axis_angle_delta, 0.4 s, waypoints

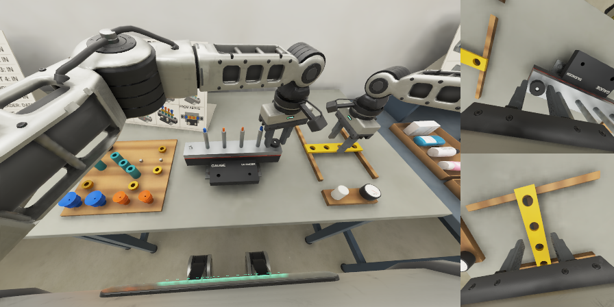R 447 -387 39, 0 0 -100, 100 0 0, 54. L 413 -152 95, 0 0 -100, -19 98 0, 38. Base. Head -3 52. Camera 115 -4 428, 61 -3 -79, -5 -100 0

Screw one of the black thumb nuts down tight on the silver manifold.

right position: 0.0 0.0 -0.1
left position: 0.1 0.0 0.0; rotation: 0.00 0.00 1.00 51.6
base: 0.0 0.0 0.0
